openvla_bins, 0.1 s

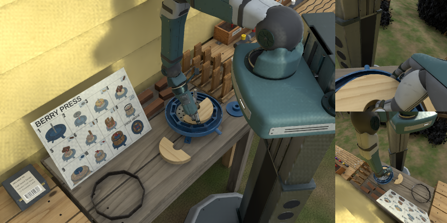R 121 19 1430, 36 48 80, 17 81 -56, 33, tips 15 13 124, 15 78 125, 6 45 63. Base. Camera 1153, -1 -68 -73

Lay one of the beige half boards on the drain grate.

127 128 131 128 129 130 48 128 128 128 128 128 128 128 128 128 128 128 128
